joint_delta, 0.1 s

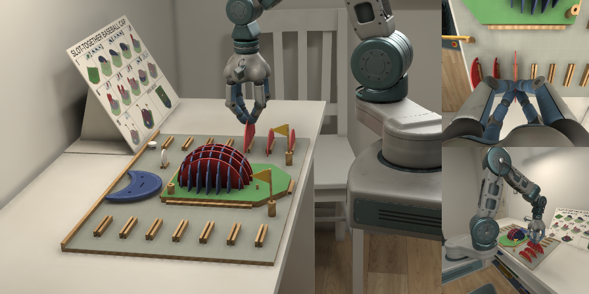R joints 51 -49 9 121 0 50 32, 482 -140 852, 0 0 -100, 84 -55 0, 5, tips 0 -12 157, 12 0 157, 0 12 157, -12 0 157. Torso joints 503. Base. Camera -162 1407 1426, 39 -84 -36, -91 -41 -5

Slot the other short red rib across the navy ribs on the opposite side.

R497495492497500511484495t500506497i489500494m500488493r511500494
